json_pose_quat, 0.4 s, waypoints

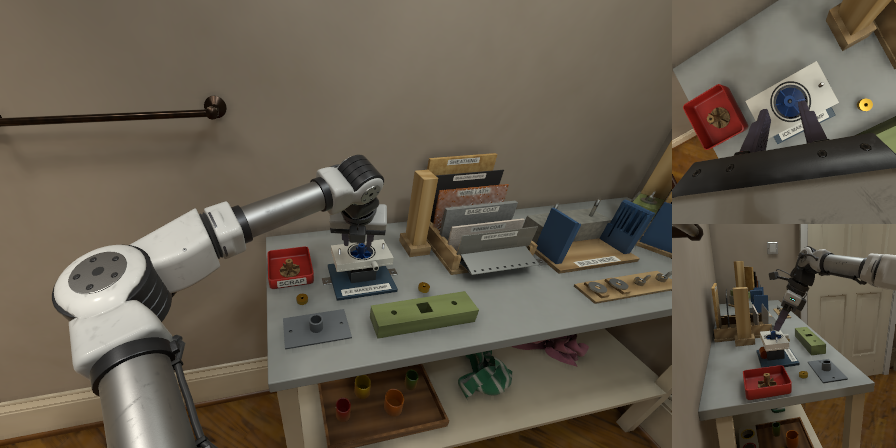R 742 -344 927, 39 -25 -88, -53 -85 1, 40. Camera 250 -41 1339, 75 -38 -54, -45 -89 0
{"arm": {"position": [0.742, -0.344, 0.927], "rotation": [0.071, 0.933, -0.265, 0.231], "gripper": 0.040}}

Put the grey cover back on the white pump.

{"arm": {"position": [0.662, -0.221, 0.884], "rotation": [0.090, 0.912, -0.260, 0.304], "gripper": 0.048}}
